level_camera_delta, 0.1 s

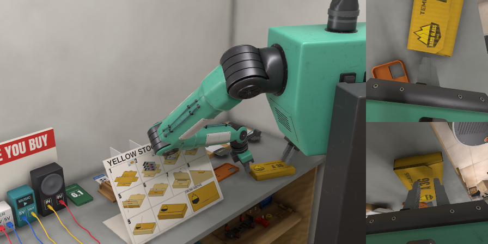R 430 871 1596, -47 87 -17, 33 -1 -94, 27. L 262 888 1551, 31 92 24, 31 14 -94, 0. Base. Camera 926, 0 40 92, 100 1 0

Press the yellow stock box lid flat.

R503494500 L501491501500500500500 B500500500
